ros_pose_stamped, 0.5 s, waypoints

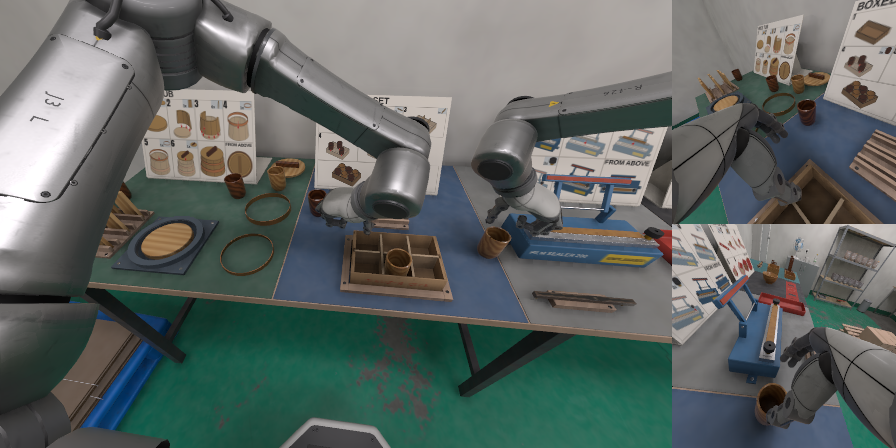R 582 -351 117, 30 -9 -95, -27 -96 1, 74, tips 11 6 134, 26 96 136, 7 96 135, -11 43 71. L 543 22 116, 33 -13 -93, -37 -93 0, 76, tips 11 -5 134, 26 -97 136, 7 -97 136, -11 -43 71. Base. Head 6 43. Camera 138 8 495, 72 8 -69, 11 -99 0
right_pose: {position: {x: 0.5816, y: -0.3512, z: 0.1166}, orientation: {x: 0.978, y: -0.134, z: 0.159, w: 0.025}}
right_gripper: {position: 0.0744}
right_thumb: {thumb_x: 0.0112, thumb_y: 0.0056, thumb_z: 0.1343}
right_index: {index_x: 0.0259, index_y: 0.0962, index_z: 0.1357}
right_middle: {middle_x: 0.0069, middle_y: 0.0962, middle_z: 0.1353}
right_ring: {ring_x: -0.0107, ring_y: 0.0434, ring_z: 0.0712}
left_pose: {position: {x: 0.5429, y: 0.0224, z: 0.1165}, orientation: {x: 0.966, y: -0.188, z: 0.177, w: 0.035}}
left_gripper: {position: 0.0756}
left_thumb: {thumb_x: 0.0111, thumb_y: -0.0049, thumb_z: 0.1340}
left_index: {index_x: 0.0258, index_y: -0.0967, index_z: 0.1357}
left_middle: {middle_x: 0.0068, middle_y: -0.0967, middle_z: 0.1355}
left_ring: {ring_x: -0.0107, ring_y: -0.0433, ring_z: 0.0710}
base: {forward: 0.0000, left: 0.0000, turn_left: 0.000}
head: {pan: 0.111, tilt: 0.759}

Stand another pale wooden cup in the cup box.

right_pose: {position: {x: 0.5829, y: -0.3397, z: 0.1118}, orientation: {x: 0.979, y: -0.122, z: 0.162, w: 0.022}}
right_thumb: {thumb_x: 0.0110, thumb_y: 0.0057, thumb_z: 0.1343}
right_middle: {middle_x: 0.0069, middle_y: 0.0964, middle_z: 0.1353}
right_ring: {ring_x: -0.0107, ring_y: 0.0437, ring_z: 0.0706}
left_pose: {position: {x: 0.6322, y: 0.1885, z: 0.1139}, orientation: {x: 0.965, y: -0.187, z: 0.180, w: 0.033}}
left_gripper: {position: 0.0758}
left_thumb: {thumb_x: 0.0114, thumb_y: -0.0041, thumb_z: 0.1340}
left_index: {index_x: 0.0257, index_y: -0.0969, index_z: 0.1357}
left_middle: {middle_x: 0.0068, middle_y: -0.0965, middle_z: 0.1355}
left_ring: {ring_x: -0.0107, ring_y: -0.0435, ring_z: 0.0707}
